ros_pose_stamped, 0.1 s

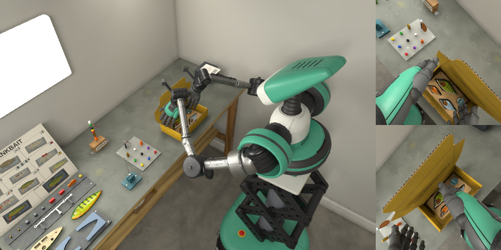R 578 52 181, 21 76 -61, 36 -64 -67, 29, tips 56 104 74, 27 144 97, 4 152 102, -18 145 97, -40 123 85. L 590 76 186, 22 -72 -66, -34 -69 64, 29, tips 55 -104 75, 27 -144 97, 4 -153 102, -18 -145 98, -40 -120 89. Base. Camera -160 891 1230, 44 -53 -73, -79 -61 -4
right_pose: {position: {x: 0.5780, y: 0.0521, z: 0.1806}, orientation: {x: -0.889, y: -0.123, z: -0.176, w: 0.404}}
right_gripper: {position: 0.0293}
right_thumb: {thumb_x: 0.0558, thumb_y: 0.1038, thumb_z: 0.0743}
right_index: {index_x: 0.0268, index_y: 0.1437, index_z: 0.0971}
right_middle: {middle_x: 0.0043, middle_y: 0.1524, middle_z: 0.1023}
right_ring: {ring_x: -0.0176, ring_y: 0.1446, ring_z: 0.0972}
right_little: {little_x: -0.0400, little_y: 0.1228, little_z: 0.0853}
left_pose: {position: {x: 0.5895, y: 0.0757, z: 0.1858}, orientation: {x: 0.903, y: -0.118, z: 0.170, w: 0.377}}
left_gripper: {position: 0.0295}
left_thumb: {thumb_x: 0.0553, thumb_y: -0.1038, thumb_z: 0.0749}
left_index: {index_x: 0.0268, index_y: -0.1435, index_z: 0.0970}
left_middle: {middle_x: 0.0044, middle_y: -0.1531, middle_z: 0.1024}
left_ring: {ring_x: -0.0177, ring_y: -0.1449, ring_z: 0.0977}
left_little: {little_x: -0.0395, little_y: -0.1202, little_z: 0.0886}
base: {forward: 0.0000, left: 0.0000, turn_left: 0.000}

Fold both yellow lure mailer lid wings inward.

right_pose: {position: {x: 0.5660, y: 0.0140, z: 0.2010}, orientation: {x: -0.892, y: -0.123, z: -0.172, w: 0.399}}
right_gripper: {position: 0.0299}
right_thumb: {thumb_x: 0.0555, thumb_y: 0.1034, thumb_z: 0.0750}
right_index: {index_x: 0.0268, index_y: 0.1438, index_z: 0.0972}
right_middle: {middle_x: 0.0039, middle_y: 0.1538, middle_z: 0.1016}
right_ring: {ring_x: -0.0175, ring_y: 0.1450, ring_z: 0.0978}
right_little: {little_x: -0.0400, little_y: 0.1226, little_z: 0.0855}
left_pose: {position: {x: 0.5894, y: 0.0758, z: 0.1857}, orientation: {x: 0.903, y: -0.118, z: 0.170, w: 0.376}}
left_gripper: {position: 0.0292}
left_thumb: {thumb_x: 0.0554, thumb_y: -0.1041, thumb_z: 0.0750}
left_index: {index_x: 0.0266, index_y: -0.1436, index_z: 0.0963}
left_little: {little_x: -0.0401, little_y: -0.1223, little_z: 0.0857}
base: {forward: 0.0001, left: 0.0000, turn_left: 0.000}
